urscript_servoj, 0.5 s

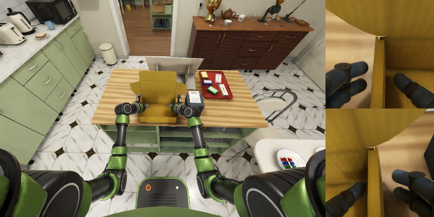R joints -8 4 104 39 -61 75, 648 -96 41, 76 -1 -65, -2 -100 0, 30, tips 0 -24 146, 12 23 147, -12 23 147. L joints -1 5 106 39 -72 68, 647 157 46, 74 5 -67, -4 -99 -11, 29, tips 0 24 146, 12 -22 146, -12 -22 146. Torso joints 590. Base. Head 0 54. Camera 107 0 745, 58 0 -81, 0 -100 0
servoj([-0.1410, 0.0642, 1.8159, 0.6786, -1.0562, 1.3174]) # right
rq_move(195) # right
set_thumb([0.000, -0.024, 0.146]) # right
set_index([0.012, 0.023, 0.147]) # right
set_middle([-0.012, 0.023, 0.147]) # right
servoj([-0.0111, 0.0794, 1.8472, 0.6766, -1.2500, 1.1943]) # left
rq_move(196) # left
set_thumb([0.000, 0.024, 0.146]) # left
set_index([0.012, -0.022, 0.146]) # left
set_middle([-0.012, -0.022, 0.146]) # left
set_torso([0.590])
set_base([0.000, 0.000, 0.0000])
set_head([0.0010, 0.9490])

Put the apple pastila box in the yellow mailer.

servoj([-0.1521, 0.0600, 2.0140, 0.6155, -1.1984, 1.4497]) # right
rq_move(194) # right
servoj([0.0051, 0.0803, 2.1371, 0.6459, -1.4816, 1.3677]) # left
set_middle([-0.012, -0.023, 0.147]) # left
set_base([0.000, 0.000, -0.0002])
